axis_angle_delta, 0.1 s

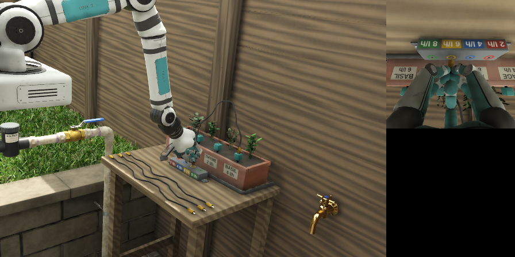R 692 -45 875, 68 0 -74, 59 59 55, 11, tips 0 -15 147, 15 -3 148, 4 3 142, 13 -17 93, -7 -5 142. Camera -270 -1042 1432, 65 69 -31, 75 -66 10

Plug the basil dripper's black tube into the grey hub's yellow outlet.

position: 0.0 0.0 -0.2; rotation: 0.11 0.99 0.03 0.1; gripper: 1.2; thumb: 0.0 0.9 -0.4; index: -0.9 -0.4 -0.4; middle: -1.2 -1.4 -1.4; ring: 0.0 0.0 0.1; little: 1.7 0.9 -1.4
